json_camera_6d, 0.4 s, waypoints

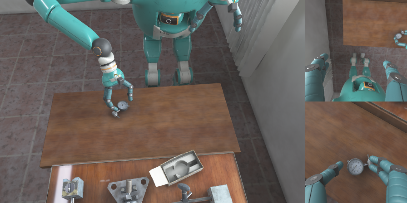R -125 4 914, 26 85 47, -77 47 -43, 62, tips 0 -39 145, 12 40 147, -12 40 147. L 202 -244 716, 0 54 84, -100 6 -4, 126, tips 0 75 145, 12 -74 147, -12 -74 147. Camera 789, 0 -54 -84
{"right": {"position": [-0.125, 0.004, 0.914], "rotation": [0.589, 0.245, -0.770, -0.766, 0.474, -0.435], "gripper": 0.062, "thumb": [0.000, -0.039, 0.145], "index": [0.012, 0.040, 0.147], "middle": [-0.012, 0.040, 0.147]}, "left": {"position": [0.202, -0.244, 0.716], "rotation": [0.074, 0.842, -0.534, -0.997, 0.065, -0.036], "gripper": 0.126, "thumb": [0.000, 0.075, 0.145], "index": [0.012, -0.074, 0.147], "middle": [-0.012, -0.074, 0.147]}}

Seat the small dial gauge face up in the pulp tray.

{"right": {"position": [-0.125, 0.011, 0.926], "rotation": [0.588, 0.245, -0.771, -0.766, 0.473, -0.435], "gripper": 0.053, "thumb": [0.000, -0.033, 0.145], "index": [0.012, 0.034, 0.146], "middle": [-0.012, 0.034, 0.146]}, "left": {"position": [0.202, -0.244, 0.716], "rotation": [0.074, 0.842, -0.534, -0.997, 0.065, -0.036], "gripper": 0.126, "thumb": [0.000, 0.075, 0.145], "index": [0.012, -0.074, 0.147], "middle": [-0.012, -0.074, 0.147]}}
